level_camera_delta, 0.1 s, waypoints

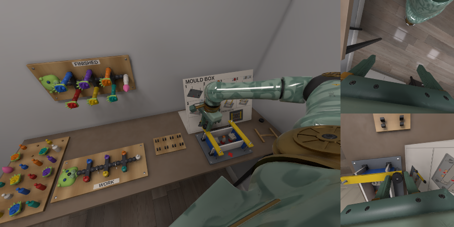R 180 492 415, 1 100 0, -38 0 92, 35. L -463 451 -185, 0 100 2, 47 2 -88, 110. Base. Head -36 44. Camera 581, 0 70 72, 100 0 0

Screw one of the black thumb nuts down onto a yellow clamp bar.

R500500499500415501501 L500500500499501501500 B500500500
